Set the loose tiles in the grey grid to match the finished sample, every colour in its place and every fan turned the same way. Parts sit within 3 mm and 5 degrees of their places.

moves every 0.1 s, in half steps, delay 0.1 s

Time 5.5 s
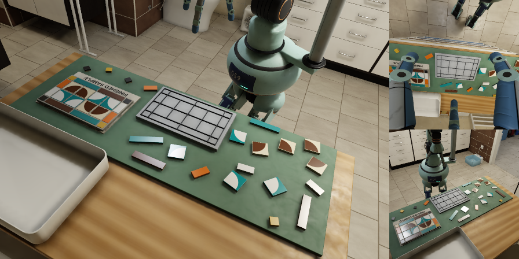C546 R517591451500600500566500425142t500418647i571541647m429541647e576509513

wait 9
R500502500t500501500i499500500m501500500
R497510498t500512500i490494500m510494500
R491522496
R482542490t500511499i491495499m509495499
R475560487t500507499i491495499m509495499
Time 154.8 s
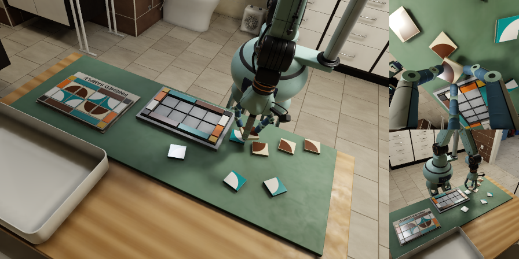C546 R552647396496600498401496488043t500468647i525514647m475514647e576523455

R377500548497546502500
R380500549497546502500
R389500545498544504500
R406502537498540504500
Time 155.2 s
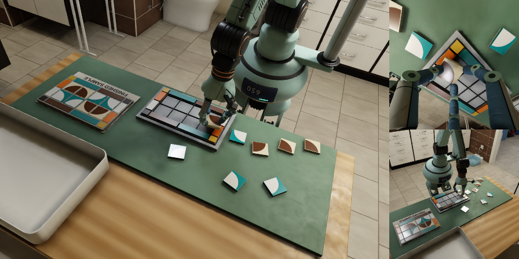C546 R523647408494600496404495526043t500468647i525514647m475514647e565523460

R430510527498532501500
R457516515498520501500
R480512505
R496504500501502502500
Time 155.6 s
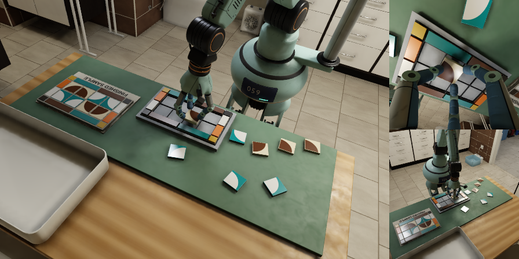C546 R512649412494600496409496542043t500468647i525514647m475514647e560525459

R500500500
hold
R500502500
R498510501499500503500
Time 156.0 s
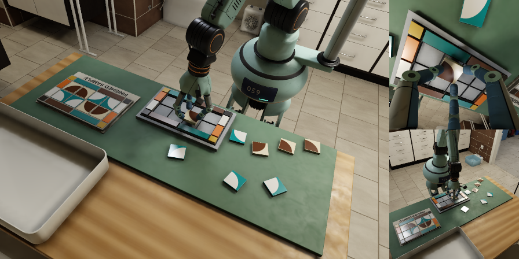C546 R512650412493600497409495542043t500468647i525514647m475514647e559526459

R498516501498500504500
R498516501497500502500
R500512500
R504506502
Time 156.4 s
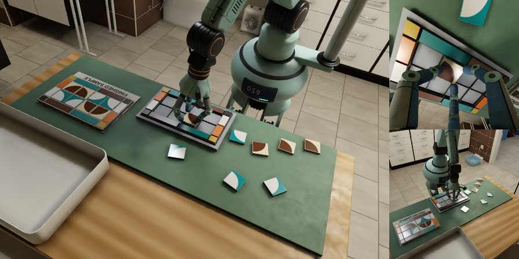C546 R512653412491600495410494542043t500468647i525514647m475514647e559527458

hold
R500502500502500492500
R496506498505500485500
R496506498504500488500
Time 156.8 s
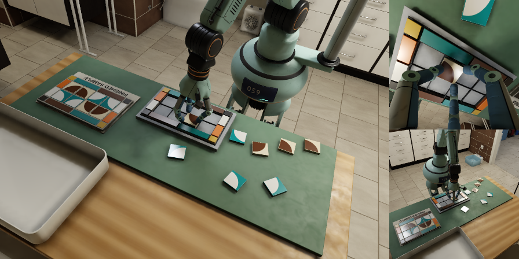C546 R512654412497600497409498542043t500468647i525514647m475514647e557528457

R499502498501500494500
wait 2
R500500500t500511496i485492493m515492493
Rt500503498i495498497m505497497
Rt500493500i507505499m493504499
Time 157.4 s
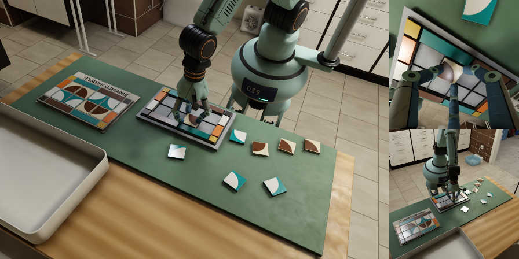C546 R512654412499600498409500542044t500468646i525514647m475514647e556529457

Rt500490501i511507500m489507500
Rt500489501i513508501m487507501
Rt500494500i508505500m492504500
Ri503502500m497502500
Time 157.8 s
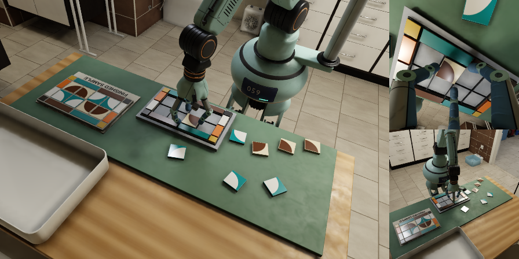C546 R512654412499600497409500542066t500459647i535520647m465520647e556529457

hold
R500498500
R500496500
R500490500
R500482500
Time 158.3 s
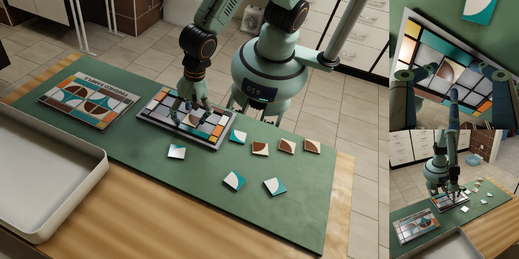C546 R512653412499600497409500542069t500457646i537521647m463521647e556528457

R501482502
hold
R500498500
hold
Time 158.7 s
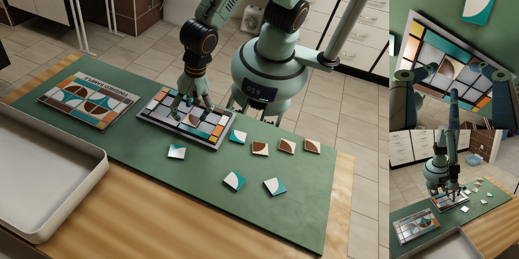C546 R512650412499600497409500542069t500457646i537521647m463521647e557527458

hold
R496500490500498500500
R492500476500494500500
R486500455503486501500
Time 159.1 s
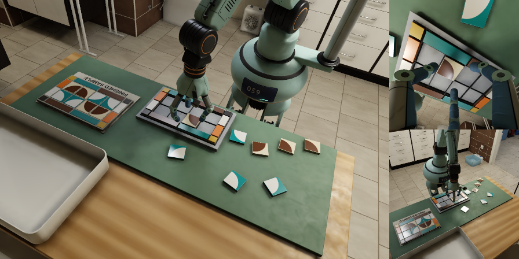C546 R511650411499600497409500541069t500457646i537521647m463521647e557528458

R479500435503480501500
R473502423502478499500
R472502414502478499500
R472504416500478500500
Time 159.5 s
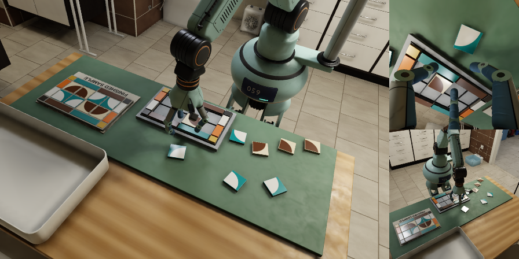C546 R507650396500600499404500527069t500457646i537521647m463521647e553534451

R476508428500480500500
R483518449500486500500
R490524469500490500500
R496518486
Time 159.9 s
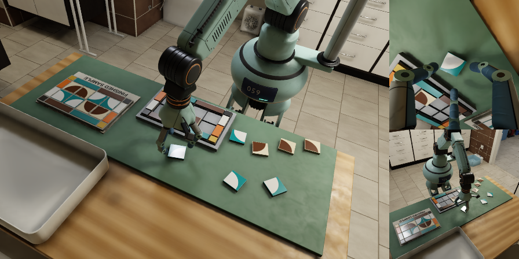C546 R502654382500600501401500514069t500457646i537521647m463521647e548547441

hold
R500500500
hold
R500502500t500505500i496497500m504497500
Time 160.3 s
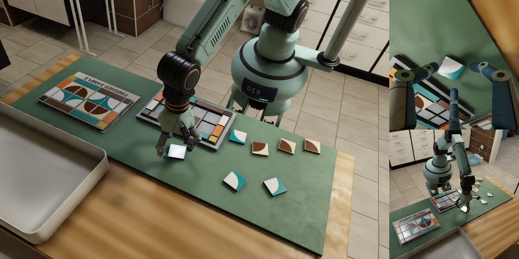C546 R502655381500600500401500513069t500457646i537521647m463521647e548547440

R500512500
R498520501t500505500i495497500m504497500
R498516501t500505500i495498500m505498500
R500506500t500505500i495498500m505498500
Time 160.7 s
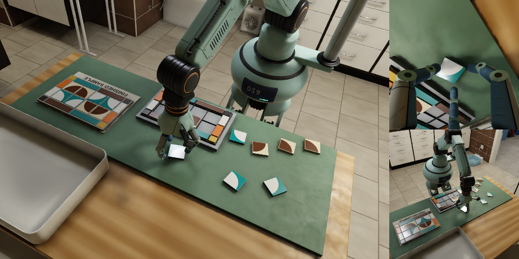C546 R502658381500600500401500513058t500463647i532518647m468518647e547549440

Rt500505500i495497500m505498500
R500500500500498500500t500505500i495497500m504497500
Rt500505500i495497500m504497500
Rt500505500i495497500m504497500
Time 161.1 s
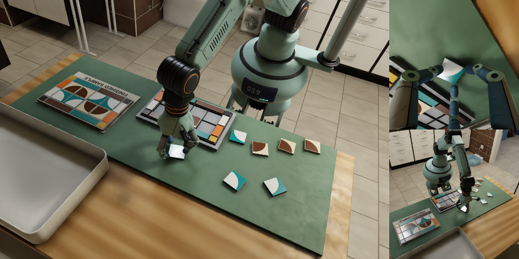C546 R502658381500600500401500513046t500469647i527515647m473516647e547549440

Rt500501500i495497500m504497500
Ri495497500m504498500
Rt500504499i496498499m503498499
Rt500509497i491495496m509495496
Rt500514495i485492493m515492493
Rt500515495i483491492m516491493
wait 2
R500500500
R500496500
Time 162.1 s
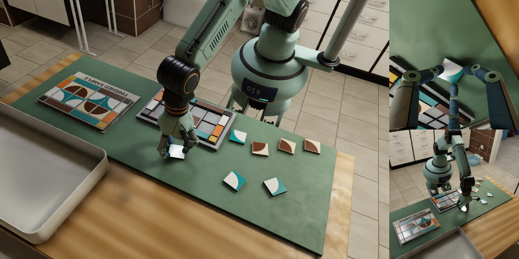C546 R502657381500600500401500513043t500469647i525515647m475514647e547549440

R500492500
R500488500
R500486500
R500482500
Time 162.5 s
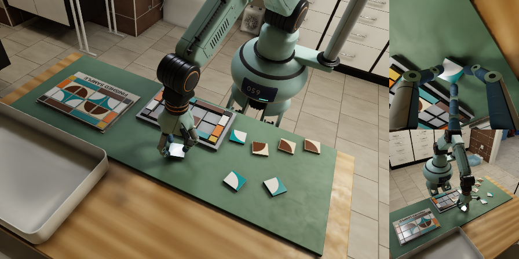C546 R502655381500600500401500512043t500469647i525515647m475514647e548548440

R500480500
R498476501
R500470512500504500500
R500466526499508503500
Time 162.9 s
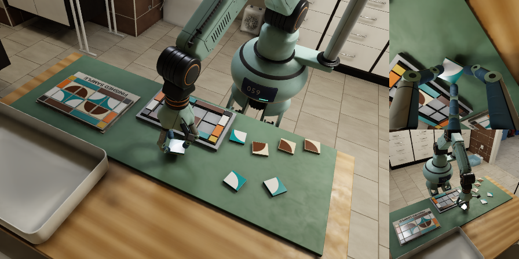C546 R502650382500600500401500514043t500469647i525515647m475514647e549545442

R498474550498514504500
R497488575498518504500
R496496592499522506500
R497498601499522506500
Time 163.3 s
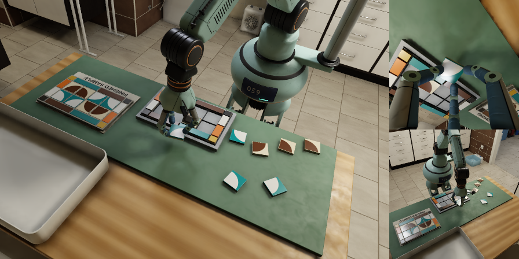C546 R501647397496600498404497526043t500469647i525515647m475515647e552535451

R498498595499522506500
R498500584499520506500
R497510560499516503500
R499518536498510501500
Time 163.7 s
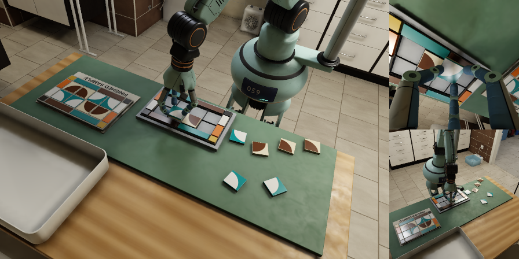C546 R500647414493600497408494539043t500469647i525515647m475515647e555528459

R500512514
R500504504
R500500500503500501500
hold
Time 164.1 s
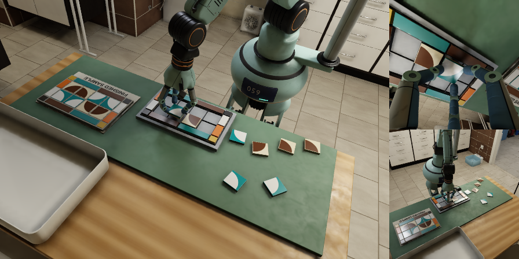C546 R500649417492600497409494542043t500469647i525515647m475515647e554527460

R500500500500500500500
hold
hold
R497508499
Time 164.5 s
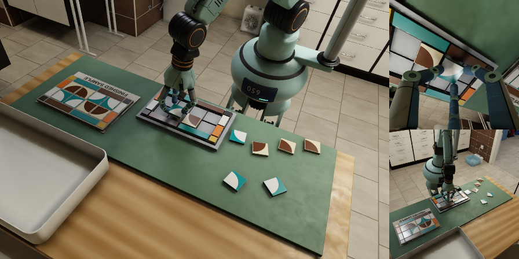C546 R500649417492600497409494542043t500469647i525515647m475515647e554527460

R497518499502502499500
R497518499
R500512500
R504506502
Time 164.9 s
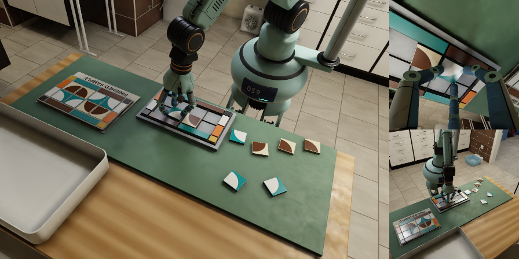C546 R500652417493600498410494543043t500469647i525515647m475515647e553529459

R507502503499500498500
R502502499502500492500
R496504498505500485500
R494502499504500488500
